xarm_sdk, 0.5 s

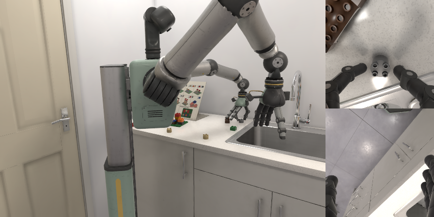R 462 -231 198, 0 0 -100, 0 100 0, 126, tips 0 -75 145, 23 74 147, 0 74 147, -23 74 147. L 653 509 30, -3 -1 -100, 95 32 -3, 40, tips 0 30 144, 23 -103 129, 0 -27 146, -23 -102 129. Base. Camera 24 -1033 468, 6 97 -22, 100 -7 -3
right.set_servo_cartesian([462.5, -230.8, 198.1, -180.0, -0.1, 180.0])
right.set_gripper_position(850)
right.move_thumb(0.0, -75.3, 145.1)
right.move_index(23.0, 73.6, 146.7)
right.move_middle(0.0, 73.6, 146.7)
right.move_ring(-23.0, 73.6, 146.7)
left.set_servo_cartesian([653.4, 508.9, 29.6, -178.4, 0.3, 108.4])
left.set_gripper_position(268)
left.move_thumb(0.0, 30.1, 144.4)
left.move_index(23.0, -102.5, 129.3)
left.move_middle(0.0, -27.4, 146.2)
left.move_ring(-23.0, -102.4, 129.2)
base.move(0.0, 0.0, 0.0)

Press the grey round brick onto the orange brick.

right.set_servo_cartesian([462.6, -230.9, 197.9, -180.0, 0.0, 180.0])
left.set_servo_cartesian([653.8, 508.8, 24.0, -178.5, 0.4, 108.4])
left.set_gripper_position(96)
left.move_thumb(0.0, 22.2, 144.4)
left.move_index(23.0, -101.9, 130.3)
left.move_middle(0.0, -19.4, 146.2)
left.move_ring(-23.0, -101.6, 130.0)
base.move(0.1, 0.1, 0.0)
